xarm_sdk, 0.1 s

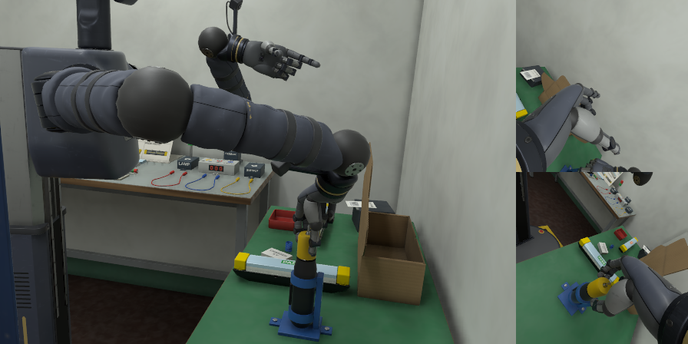R 514 -261 183, -1 0 -100, -14 99 0, 44, tips 15 17 124, 24 76 125, 6 76 125, -10 40 66, -21 39 60. L 502 -9 517, 56 -82 -14, -80 -58 17, 72, tips 15 12 123, 16 -105 124, 6 -43 75, -10 -40 66, -21 -39 60. Base. Camera 373 -1054 516, 5 97 -24, 100 -4 5
right.set_servo_cartesian([514.1, -261.0, 183.4, -179.9, -0.7, -171.9])
right.set_gripper_position(391)
right.move_thumb(14.9, 16.8, 124.2)
right.move_index(24.1, 76.0, 125.0)
right.move_middle(6.3, 76.0, 125.3)
right.move_ring(-9.8, 40.0, 65.8)
right.move_little(-21.1, 38.8, 59.5)
left.set_servo_cartesian([501.9, -9.2, 517.1, 128.7, -77.5, -3.4])
left.set_gripper_position(634)
left.move_thumb(15.1, 12.3, 123.0)
left.move_index(15.5, -105.5, 123.8)
left.move_middle(6.1, -43.1, 74.9)
left.move_ring(-10.1, -40.4, 65.9)
left.move_little(-21.4, -39.4, 60.0)
base.move(0.0, 0.0, 0.0)

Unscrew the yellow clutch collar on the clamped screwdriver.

right.set_servo_cartesian([513.1, -260.6, 184.2, -179.6, -0.1, -198.9])
right.set_gripper_position(392)
right.move_thumb(15.0, 16.1, 124.2)
right.move_index(24.1, 76.2, 124.9)
right.move_middle(6.2, 75.9, 125.2)
right.move_ring(-9.8, 39.9, 65.8)
right.move_little(-21.0, 39.0, 60.0)
left.set_servo_cartesian([502.0, -9.0, 517.0, 128.6, -77.5, -3.3])
left.set_gripper_position(631)
left.move_thumb(15.0, 12.0, 123.1)
left.move_index(15.4, -105.6, 124.0)
left.move_middle(5.9, -43.4, 75.3)
left.move_ring(-10.0, -40.3, 66.5)
left.move_little(-21.2, -39.4, 60.0)
base.move(0.1, 0.0, 0.0)
